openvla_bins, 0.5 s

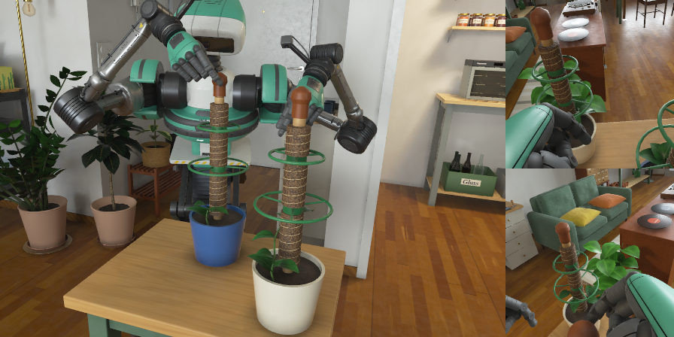R -77 -197 868, 64 71 29, 8 31 -95, 19, tips 16 22 124, 15 67 125, 6 45 63, -10 42 56, -22 42 51. L 66 -95 903, -52 82 26, 0 -30 95, 42, tips 15 -7 125, 15 -86 126, 7 -43 74, -10 -40 66, -21 -39 60. Base. Camera 516, 4 -95 -30

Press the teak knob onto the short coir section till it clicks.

129 116 124 128 128 128 70 128 121 129 128 137 129 128 128 129 128 128 128 128 127 129 128 128 128 128 128 128 114 128 128 128 128 128 128 128 128 128 128 128 128 128 128 128 128 128 128
